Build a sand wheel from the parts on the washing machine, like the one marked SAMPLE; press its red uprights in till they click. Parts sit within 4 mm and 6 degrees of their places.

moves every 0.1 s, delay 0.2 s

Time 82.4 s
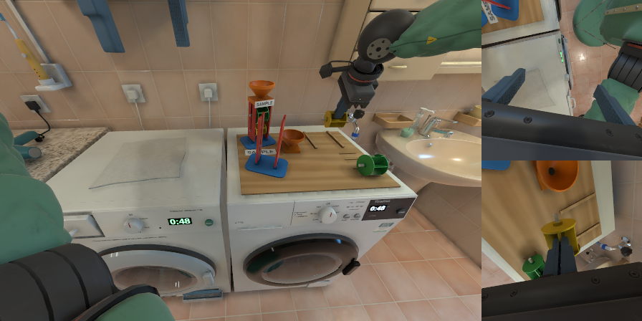C538 R573547375511588546508453588001e651470260 L472504317501600500466500406110e358496338 E521537

R458470491515506498500
R454475490516506498500e459469507
R452484489516506498500e453469511
R450494488516506497500
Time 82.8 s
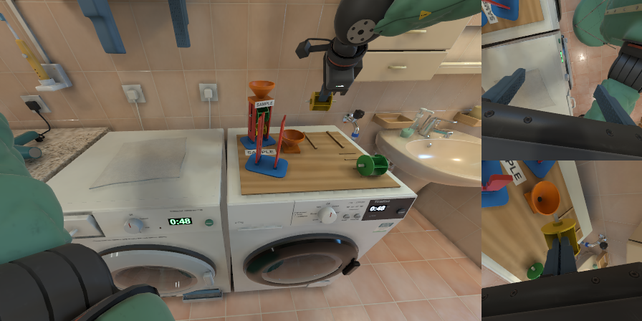C538 R555534371518575563514434574001e637457260 L472504317501600500466500406110e358496339 E521537

R452504488515505497500
R456512490513505498500e446484528
R464516491511504499500e450489527
R474514493508502499500e462495522
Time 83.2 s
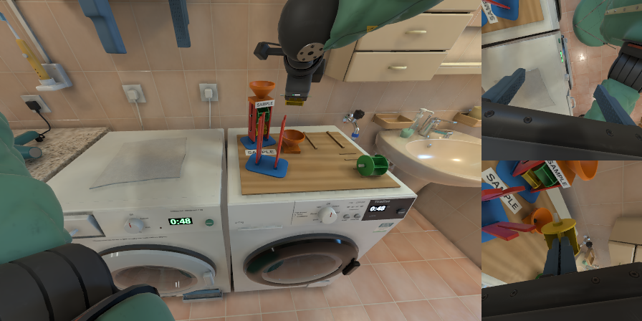C538 R533533367527558577516419556001e614446268 L472504317501600500466500406110e359496339 E521537

R486509494505501500500
R495503496
hold
hold
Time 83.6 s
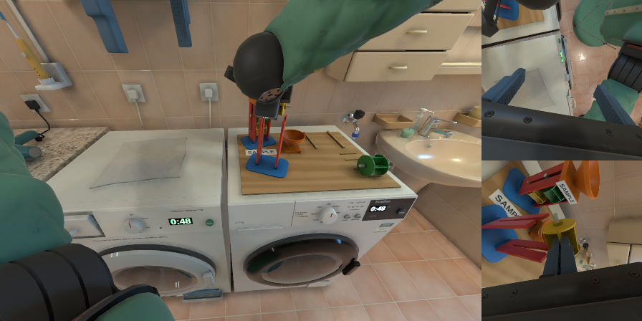C538 R524538365530550581517413547001e604444273 L472504317501600500466500406110e360495339 E521537

hold
R500509499
R500520499
R501525499
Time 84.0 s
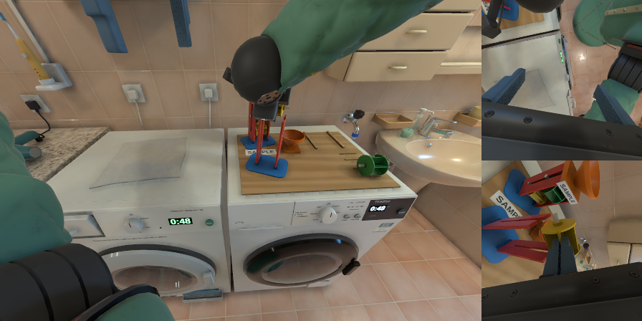C538 R523539365530550581517413547001e603445274 L472504317501600500466500406110e359495339 E521537

R501527499e489509521
R501532498
R500536498
R500539498e487519532
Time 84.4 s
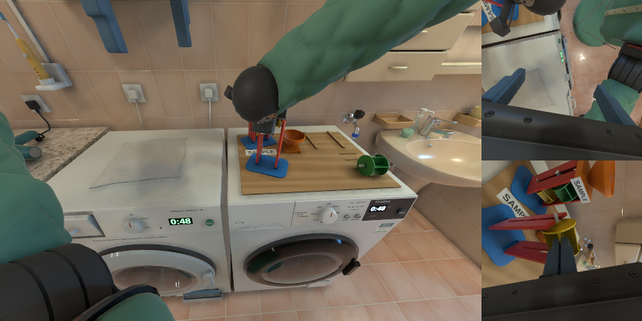C538 R523551365530550581517413547001e600448282 L472504317501600500466500406110e359495339 E521537

R501539499500501500500e485519532
R501537498e487520531
R501534498e489521529
R501526498e491518523
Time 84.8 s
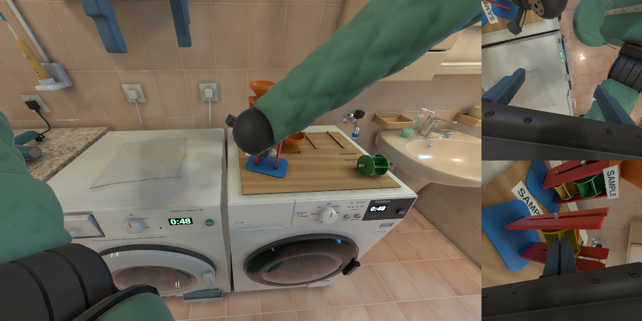C538 R523568365530550581517413547001e595456294 L472504317501600500466500406110e359495339 E521537

R501518498
R500508498
hold
hold
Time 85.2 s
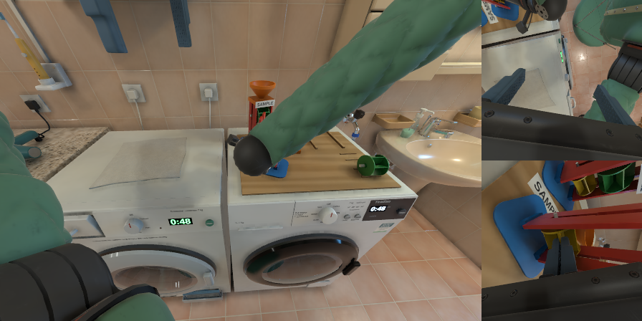C538 R524579364530550581517413547001e592460301 L472504316501600500466500406110e359495339 E521537

R501499499500500500510
R501499499500500500508
hold
hold
R500497497
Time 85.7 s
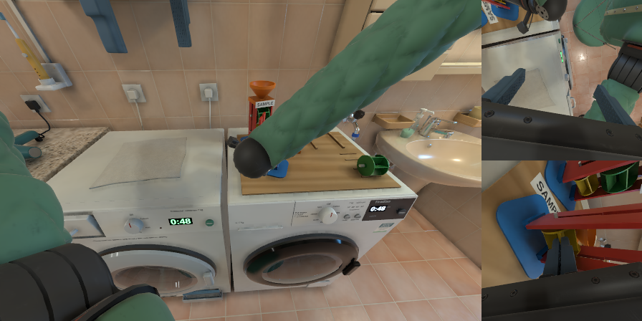C538 R523579365530550581517413547008e592461301 L472504317501600500466500406110e359495339 E521537

R497492488
R494485478
R496476470497499500500e505484480
R500470464494498501505e516479468
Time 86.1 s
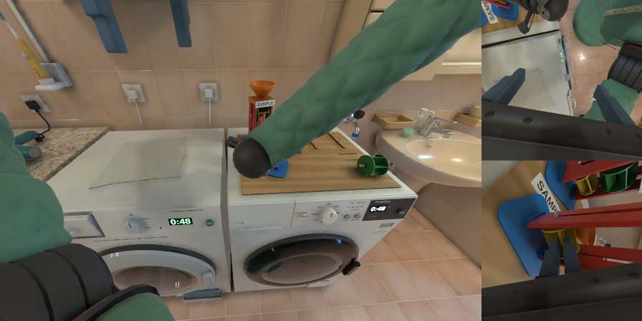C538 R522577361530550581517413547008e592458298 L472504316501600500466500406110e359495338 E521537

R505466461493497501500e528479460
R511466462491496501504e538484456
R522468466488495502500e555492452
R533475474485495503500e568504452
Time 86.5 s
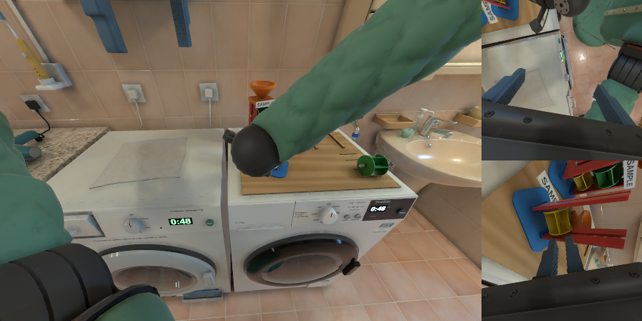C538 R523565346527557578516418555016e603449281 L472504316501600500466500406110e360495339 E521537

R544490488484495503500e572519462
R549502501484494503500e569530471
R551509510485494502500
R550511512486495502500
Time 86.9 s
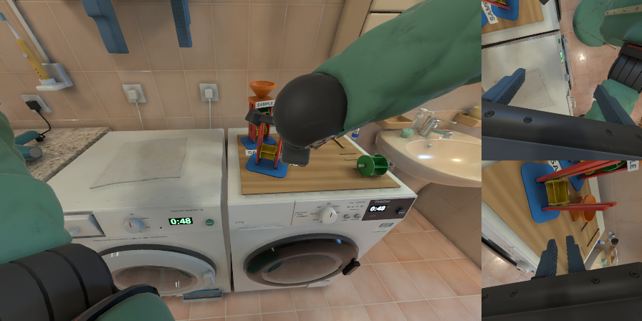C538 R538558339519573566514432572016e633455263 L472504317501600500465500406110e359496339 E521537

R549512511486495502500e547536483
R550512511486495502500e542535483
R549511511487495502500e536534486
R551511511486495502500e533534488
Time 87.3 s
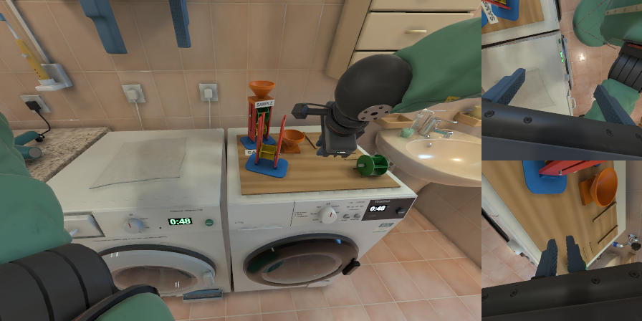C538 R559563344512586549509450586016e654470253 L472504317501600500466500406110e358496339 E521537

R551511511486495502500e528532491
R550511511487495502503e523530494
R549511511487495501500e519527498
R550510511487495501500e515524501
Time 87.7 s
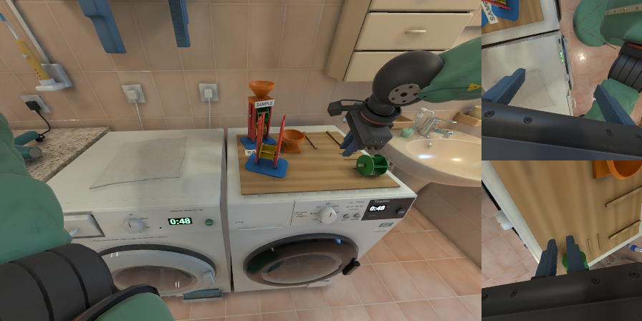C538 R581568350505595531503469595016e666483247 L472504317501600500466500406110e358496339 E521537

R549511511487495502500e512522504
R546510510487496502500e508519507
R535507508490497501500e505515509
R524504505494497500500e506517509
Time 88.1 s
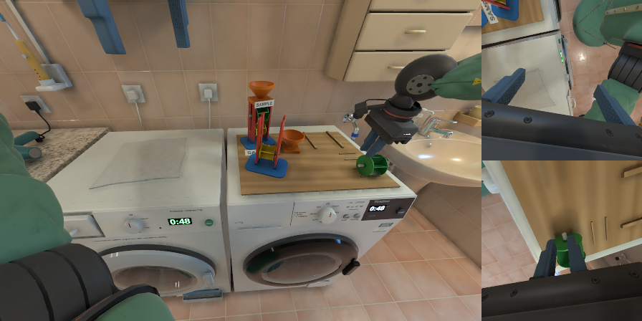C538 R602574355500599512496489599019e672493247 L472504317501600500466500406110e358496339 E521537

R513501502497498500500e505513507
Re501506506
hold
R499498499
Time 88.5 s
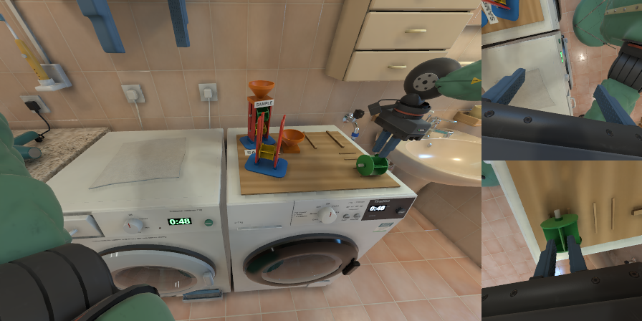C538 R611576357499600503493497600019e674497247 L472504317500600500466500406110e357496338 E521537

hold
hold
R500508499500501499500
R500516500
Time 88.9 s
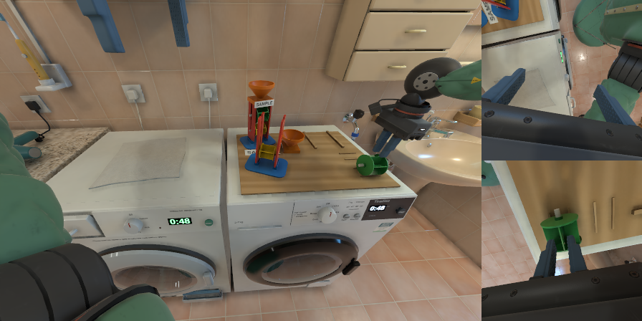C538 R611575357499600503493497600019e674497248 L472504317501600500466500406110e358496339 E521537

R500516500
R500511499
R500505499
hold
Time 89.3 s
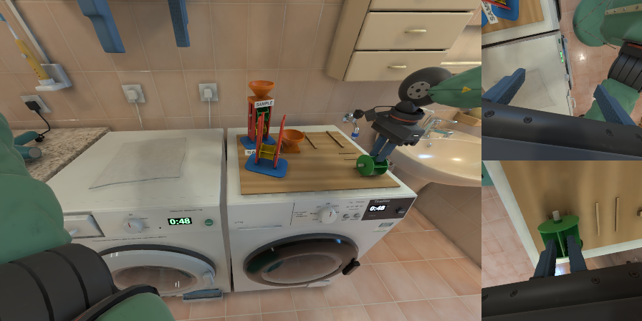C538 R611582357500600503494497600019e675499249 L472504317501600500466500406110e358496339 E521537

hold
R499499499501500500481
hold
hold
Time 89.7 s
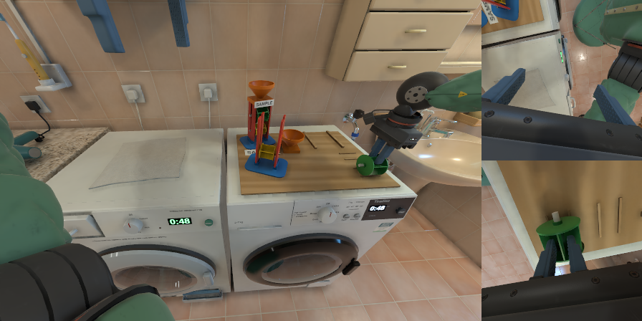C538 R611582357500600503494497600019e675499250 L472504317501600500466500406110e358496339 E521537

hold
R500496499
R500487499
R497477499e495491502
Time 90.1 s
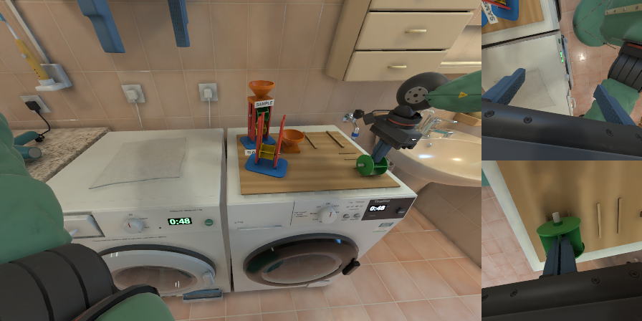C538 R611583357500600504494497600001e675499249 L472504317501600500466500406110e358496339 E521537

R485471500500501500500e490484507
R472469501500502500500e485482515
R463467502499502500500e482480520
R459466503499502500500e479478522
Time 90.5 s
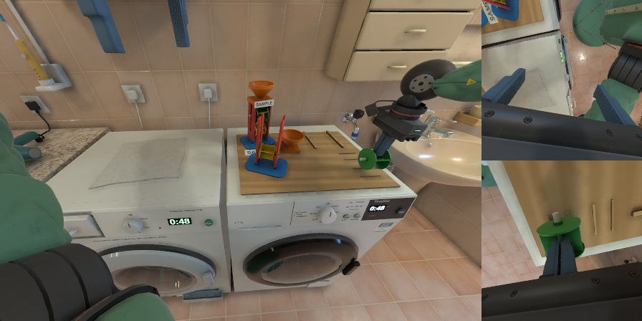C538 R607573358500600504495496600001e671493250 L472504317500600500466500406110e357496339 E521537

R459466503500502500500e478478521
R458465502500502500500e476478520
R459466502500502500500e476479520
R459465502500502500500e474479520
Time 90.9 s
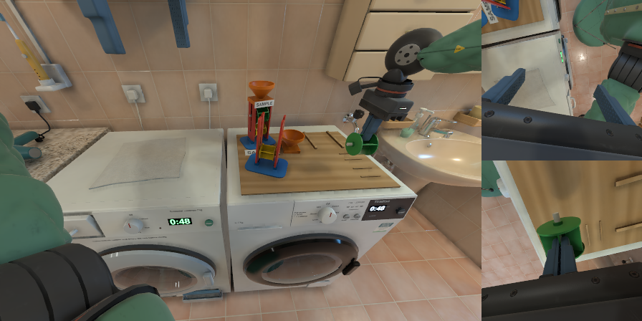C538 R590559359501600503498497600001e662483257 L472504317501600500466500406110e358496338 E521537

R460466502500503500500e474479519
R460466502e473480518
R459465502500502501500e472480518
R458466502500503501500e470481518
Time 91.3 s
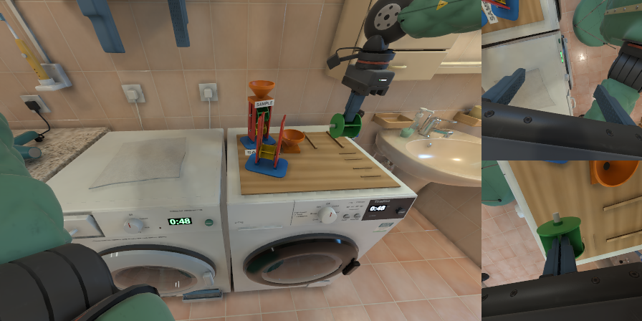C538 R572544360501600503502497600001e651472264 L472504317501600500466500406110e358496338 E521537

R457468503500504500500e468482519
R456473503500505500500e466483521
R452482505499508500500e462483524
R451492507499511501500e459485526
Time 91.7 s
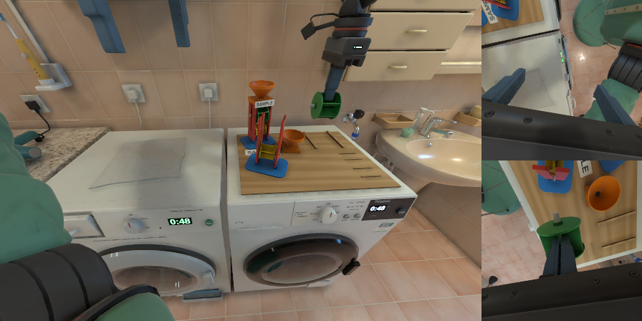C538 R553530362501600502507498600001e637463270 L472504317501600500466500406110e358496339 E521537

R452503509499514501500e459489528
R458511509499515500500e462493527
R469513506500513500500e471497522
R480511503500509501500e481500516
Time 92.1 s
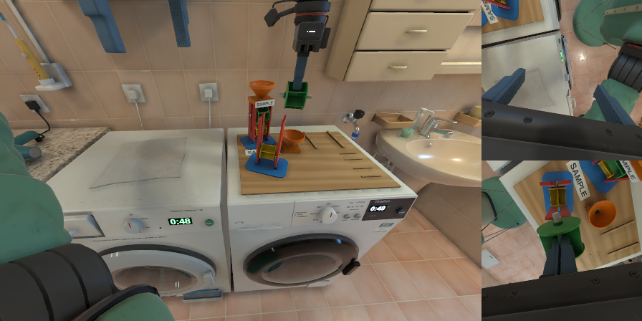C538 R532529366501600500524500597001e620457280 L472504317501600500466500406110e359496339 E521537

R492505501500505501500
R498501499
hold
hold
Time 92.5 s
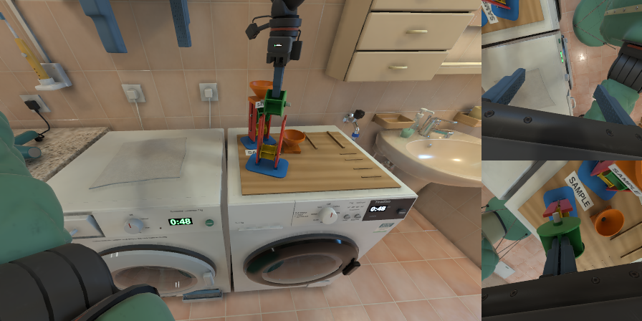C538 R525534368501600499536500593001e615456282 L472504316500600500466500406110e359495338 E521537

R501510499
R501522499
R501528499
R501529499e498510514
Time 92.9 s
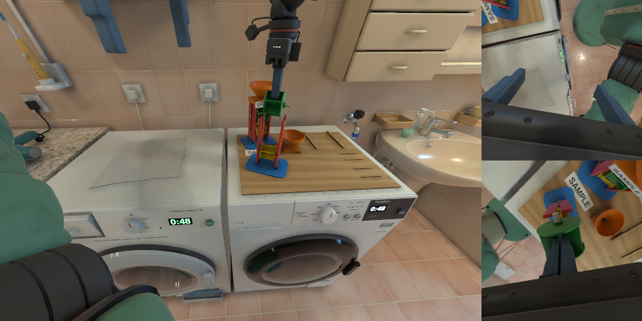C538 R524537368501600499536500593001e616457284 L472504316501600500466500406110e359496339 E521537

R500534498e497511515
R500535498e498512516
R501529498e498512515
R501520498e498509513
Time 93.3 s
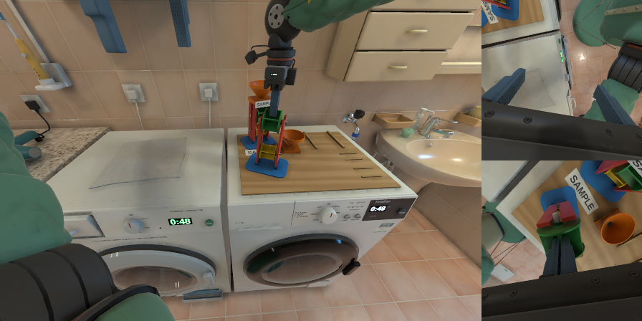C538 R524551368501600500536500593001e615461288 L472504316501600500466500406110e359495338 E521537

R500509499
hold
R501500498
hold
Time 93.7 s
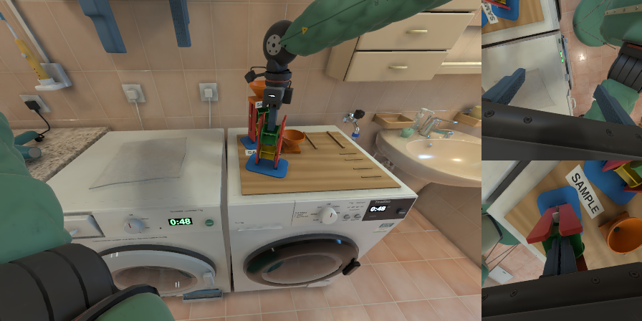C538 R524559368500600500535500593001e615462290 L472504316501600500466500406110e359495338 E521537

R501500498500500500510
R501500498500500500508
hold
hold
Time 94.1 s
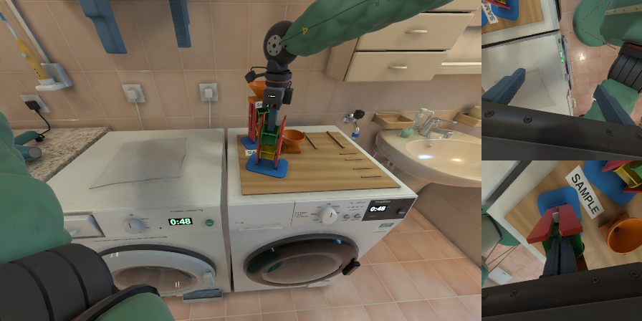C538 R524559368500600500536500593011e616462290 L472504316501600500466500406110e359495339 E521537

R500496499
R500486499
R501475499500500500505
R505468502500501500500
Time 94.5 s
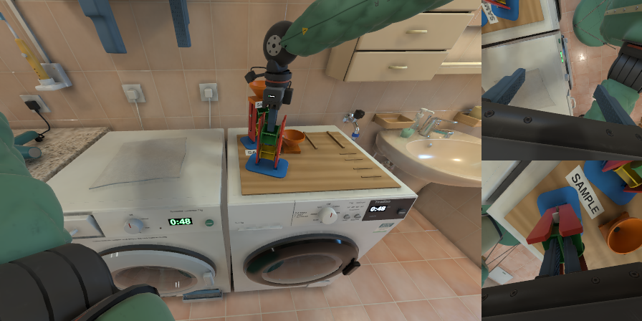C538 R524558368500600500536500593009e616462290 L472504316501600500466500406110e359495338 E521537

R510468508500504500522e498496496
R520473519500509500500
R529481528500513500522
R534485533500515500500
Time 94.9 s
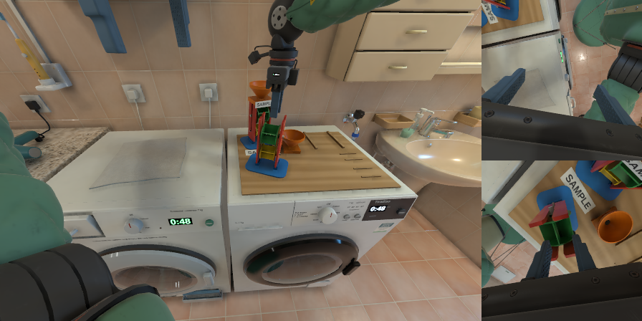C538 R529545372500600500542500591034e617459286 L472504316501600500466500406110e359495339 E521537

R535489533500516500524e498505507
R533497530501517499500
R529507526501517499513
R524523521501516500500
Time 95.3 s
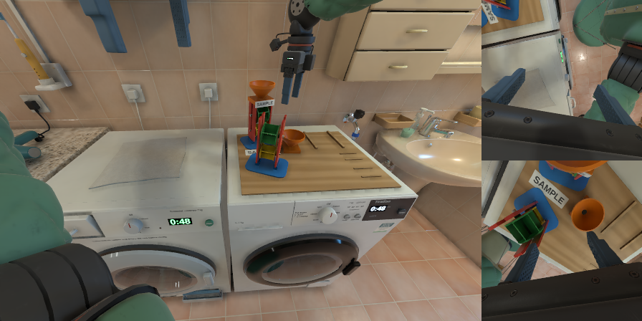C538 R543541386500600499562500578079e617461287 L472504316500600500466500406110e359495338 E521537

R518536516501515500508e498515519
R513545510500513500500e496514520
R507547505500512500507e495515520
R505545502501510500500e499519520
